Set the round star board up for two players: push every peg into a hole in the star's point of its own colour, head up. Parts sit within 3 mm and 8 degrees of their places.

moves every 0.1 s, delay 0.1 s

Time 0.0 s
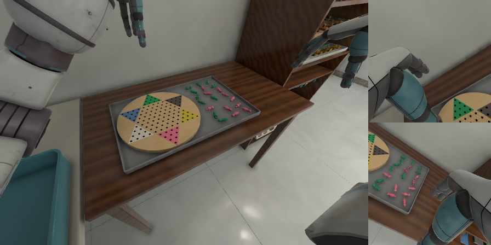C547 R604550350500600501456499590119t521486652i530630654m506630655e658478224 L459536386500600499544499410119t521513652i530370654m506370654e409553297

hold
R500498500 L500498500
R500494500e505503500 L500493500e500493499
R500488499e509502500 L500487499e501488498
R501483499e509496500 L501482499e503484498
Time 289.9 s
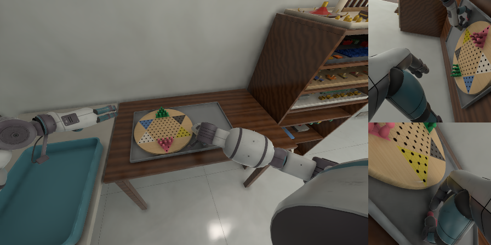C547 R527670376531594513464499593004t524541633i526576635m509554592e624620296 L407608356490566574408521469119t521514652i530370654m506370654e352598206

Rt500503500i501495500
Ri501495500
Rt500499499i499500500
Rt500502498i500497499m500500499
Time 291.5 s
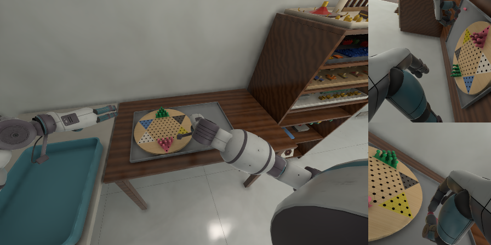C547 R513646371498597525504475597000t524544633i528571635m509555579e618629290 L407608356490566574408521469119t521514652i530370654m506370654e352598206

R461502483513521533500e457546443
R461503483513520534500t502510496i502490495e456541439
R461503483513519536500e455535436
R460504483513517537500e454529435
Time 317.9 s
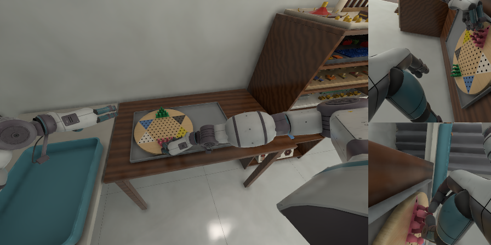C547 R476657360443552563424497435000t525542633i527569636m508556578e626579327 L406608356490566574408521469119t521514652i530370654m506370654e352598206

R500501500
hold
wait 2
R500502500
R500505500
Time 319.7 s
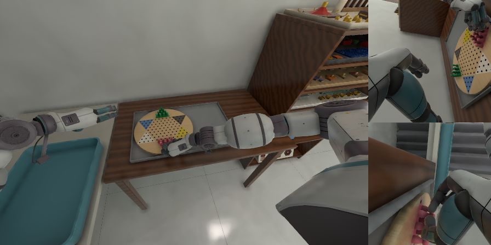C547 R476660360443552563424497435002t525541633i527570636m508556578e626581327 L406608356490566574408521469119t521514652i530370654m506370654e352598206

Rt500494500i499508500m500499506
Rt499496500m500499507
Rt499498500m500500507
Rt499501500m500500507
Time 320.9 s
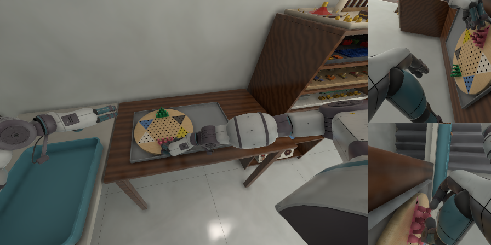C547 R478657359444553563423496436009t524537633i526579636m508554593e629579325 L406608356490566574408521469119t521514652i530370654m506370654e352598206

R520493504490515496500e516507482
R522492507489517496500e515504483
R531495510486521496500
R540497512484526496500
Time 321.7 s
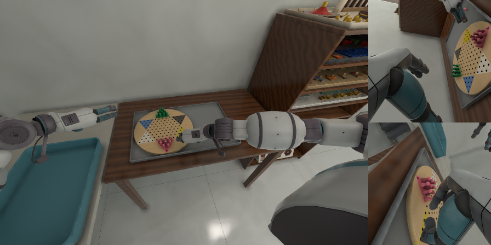C547 R508653366490584554400491497009t524537633i526579636m508555593e644578309 L406608356490566574407521469119t521514652i530370654m506370654e352598206

R559501514479537500500
R560500513480538501500
R560501513481539502500
R558502513481540503500
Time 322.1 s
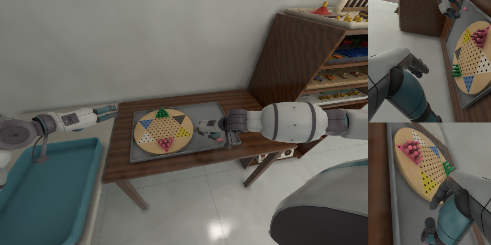C547 R531654370510595528411496546009t524537633i526579636m508555593e652564304 L407608356490566574408521469119t521514652i530370654m506370654e352598205

R551505511482540503500
R541508508484539504500
R527514505488531503500
R514517503493518501500
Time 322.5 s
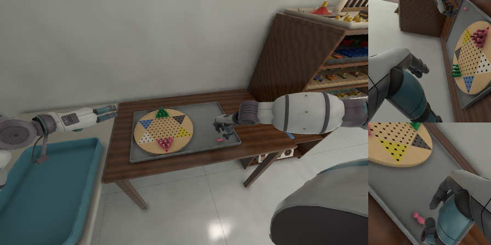C547 R556656373509599490457513590009t524537633i526579636m508555593e655554302 L407608356490566574408521469119t521514652i530370654m506370654e352598206

R504515500497508500500
hold
R499502500500500500500
R499500500
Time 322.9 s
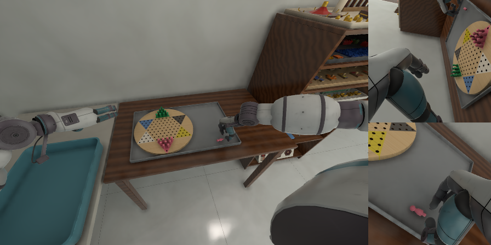C547 R560661373505598482474518595009t524537633i526579636m508555593e654556302 L407608356490566574408521469119t521514652i530370654m506370654e352598205

hold
R494505500
R486514501
R486518501
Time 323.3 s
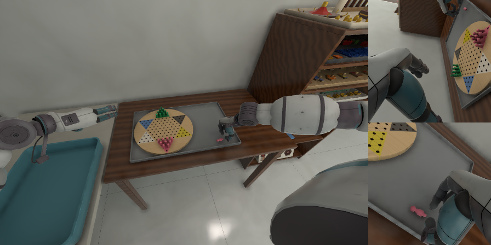C547 R559662374505598482473518595009t524537633i526579636m508555593e654558302 L407608356490566574408521469119t521514652i530370654m506370654e352598206

R493517501
R499512500
R501509499
R501505499
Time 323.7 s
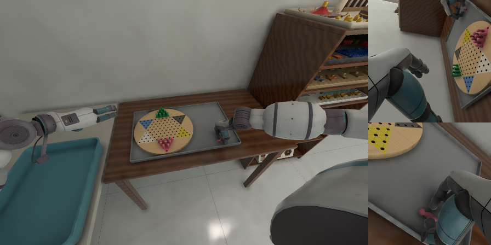C547 R555668374505598482473519595009t524537633i526579636m508555593e652566303 L407608356490566574408521469119t521514652i530370654m506370654e352598205

R500503500
hold
R500501500
R500501500
R500501500500500499500i499501500
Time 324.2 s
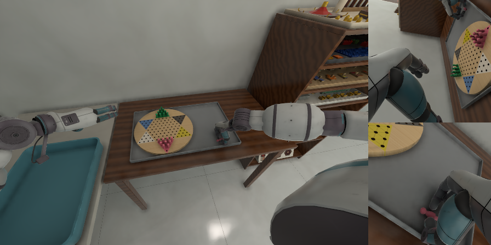C547 R555670374505598482473518595009t524537633i526578635m508555593e651567303 L407608356490566574408521469119t521514652i530370654m506370654e352598206

hold
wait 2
Rt500503500i500497500
R501501500t500505500i500496500
Ri500496500
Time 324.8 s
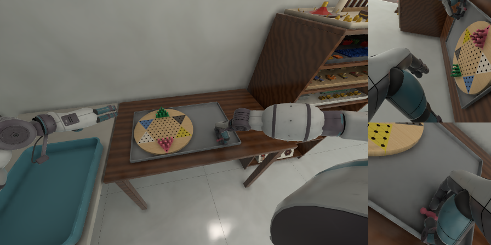C547 R555670374506598482473518595009t524538633i526578635m508555593e651567303 L407608356490566574408521469119t521514652i530370654m506370654e352598206

Rt500503500i500496500
Rt500502500i500496501
Rt500503500i500496501
Rt500500499i500499499
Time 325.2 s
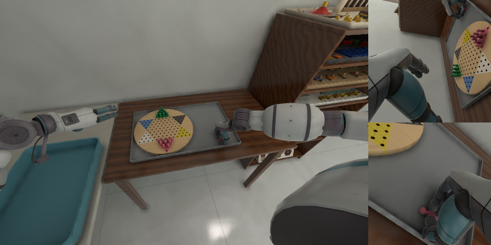C547 R556670374506598482473519595001t524542633i527574635m508555593e651567303 L407608356490566574408521469119t521514652i530370654m506370654e352598206

Rt501504497i501496497m500500497
Rt501507496i501493496m500499496
R500500501t501509496i501492496
Rt501510496i502491496m500500496
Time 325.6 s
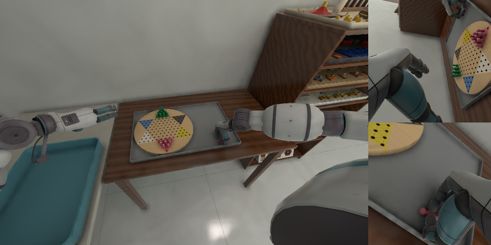C547 R556670374506598482473519595000t524543633i527572635m508554590e651567303 L407608356490566574408521469119t521514652i530370654m506370654e352598206

R500498500m500500496
R499491500500498500500i502490496m500500496
R497483500501494501500m500500496
R492482501502482501500
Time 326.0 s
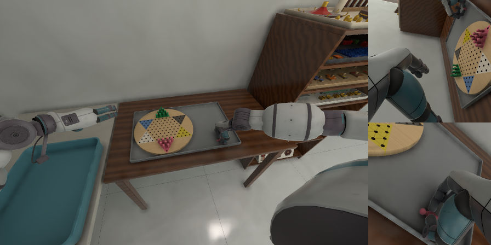C547 R555669374506598482472519594000t524543633i528572635m508554586e651566303 L407608356490566574408521469119t521514652i530370654m506370654e352598205

R487486502503470502500t502510495i502490494m500500496
R484493504503465503500
R483497505503466503500i501490494m500501497
R483500504503468503500
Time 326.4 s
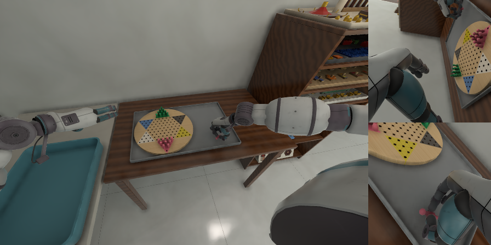C547 R551663375509599489439514578000t524543633i528572636m508554581e652563304 L407608356490566574408521469119t521514652i530370654m506370654e352598206

R483500504502469504500e493508508
R484500504501470504500
R484500504501470504500
R483501503501469504500
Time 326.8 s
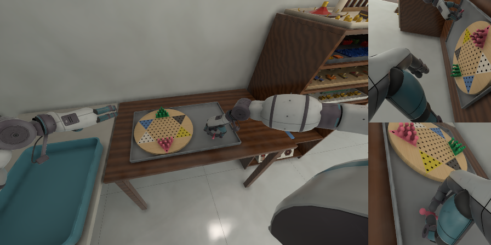C547 R544663377508600498410509543000t524543633i527571635m508555580e649567307 L407608356490566574408521469119t521514652i530370654m506370654e352598206

R483502503500467505500
R484507503499465505500
R487513503499466504500
R491517502499476503500
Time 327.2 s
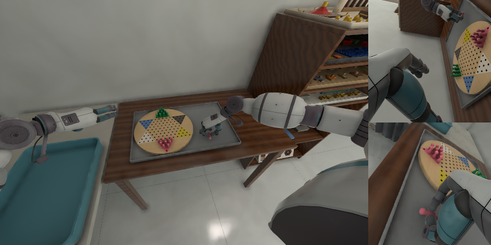C547 R537664378502600502400502496000t524543633i527571635m508555580e642577312 L407608356490566574408521469119t521514652i530370654m506370654e352598206

R496519500499488501500
R499514499
R500507500
hold
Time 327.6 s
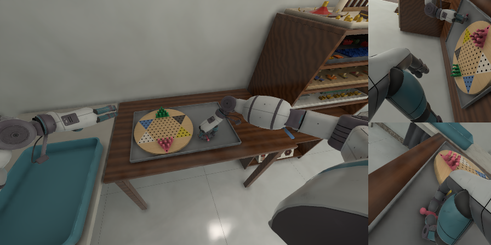C547 R534671379499600501404499473000t524543633i527571635m508555580e635586315 L407608356490566574408521469119t521514652i530370654m506370654e352598205

hold
hold
hold
R500500500
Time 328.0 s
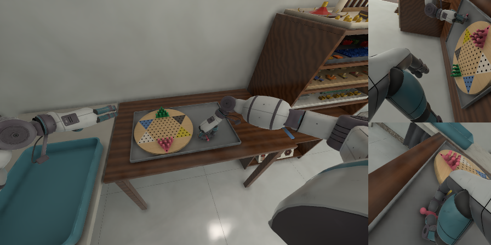C547 R534671379499600501404500473000t524543632i527571635m508555580e635586315 L407608356490566574408521469119t521514652i530370654m506370654e352598206

hold
hold
hold
R500500500
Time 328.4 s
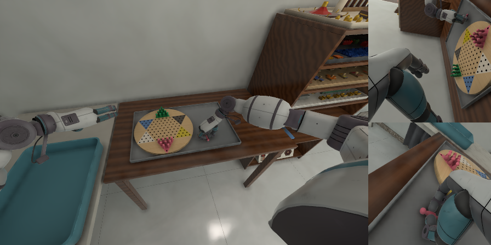C547 R534671379500600501404500473000t524543633i527571635m508555580e635586315 L407608356490566574408521469119t521514652i530370654m506370654e352598206

hold
Rt501510497m500501499
hold
Rt501509497
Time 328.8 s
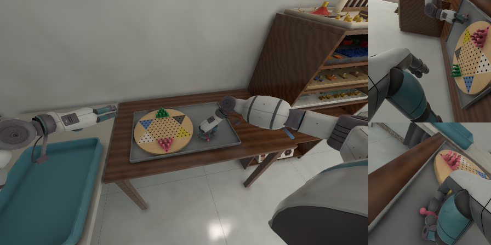C547 R534670379500600501404500473000t524543633i527571635m508555579e635586315 L407608356490566574408521469119t521514652i530370654m506370654e352598206

R500502500t501504498i501495497
R500504500t500500499i500500499m500499501
R500505499t500499500i500501500
Rt500499500
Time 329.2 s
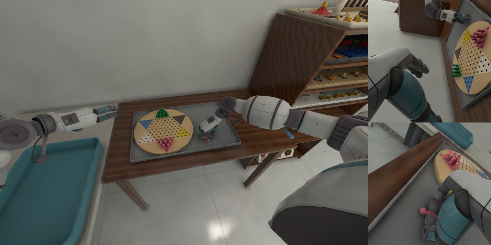C547 R534671379500600501404500473000t524543632i527571635m508556579e635586315 L407608356490566574408521469119t521514652i530370654m506370654e352598206

R501503499500499500500t500499500i500501500
R500502500t501499500i500502500
R500502500t500495500i499506500m500500501
Rt500494501i499508501m500499507
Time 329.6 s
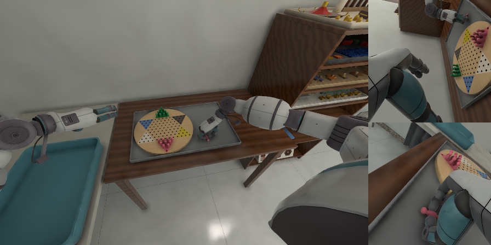C547 R534671379499600501404500472003t524541632i527573634m508555580e635587315 L407608356490566574408521469119t521514652i530370654m506370654e352598206

Ri499508501m500500507
Rt500498501i499506502m500500508
Rm500500507
R500501500t500501500i499501501m500500506
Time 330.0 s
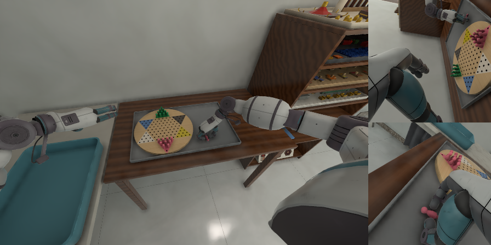C547 R534671379499600501404500472011t524536633i526580634m508555587e635587315 L407608356490566574408521469119t521514652i530370654m506370654e352598206

R500500500t500505498i500496499m500500501
Rt501509497i501492498m500500496
R500494500t501509497i502491497
R500484500t500497501i500502501m500500502
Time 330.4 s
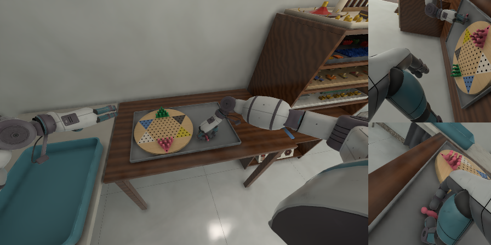C547 R534671379499600501404500472005t524540632i527577634m509554590e635587315 L407608356490566574408521469119t521514652i530370654m506370654e352598206

R500472500498509501500t499494502i499506502m500500503
R501463499496522501500t499493503i498506503m500500504
R502467498494533502500t500497501i499502501m500500502
R501480496493538504500
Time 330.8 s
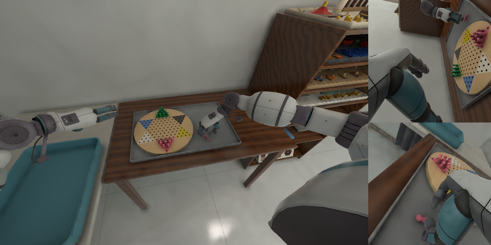C547 R534663378499600499402499482007t524539633i526578635m509554591e640580313 L407608356490566574408521469119t521514652i530370654m506370654e352598205

R501491496493538505500t500501500
R501497497494535505500
R501500496495532505500
R500501496496528505500
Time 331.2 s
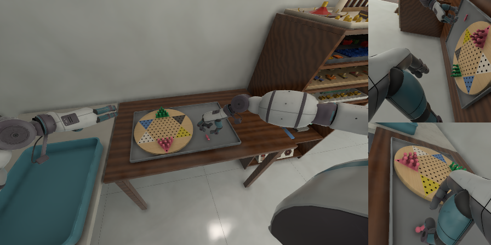C547 R534655377491599491409495541009t524537633i526579635m509554593e648568307 L407608356490566574407521469119t521514652i530370654m506370654e352598206

R500500496496525505500
R500500496497523505500
R500500496498522504500e507499490
R500501496498522504500e506505489
